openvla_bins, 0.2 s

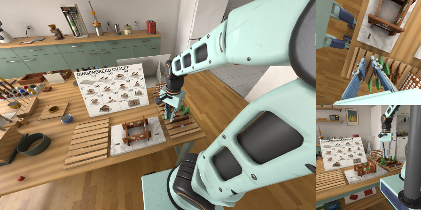R 65 65 579, 0 69 72, -79 -44 42, 20. Base. Camera 1387, 0 -70 -72

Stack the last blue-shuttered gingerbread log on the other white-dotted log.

144 130 133 128 147 149 37 128 128 128
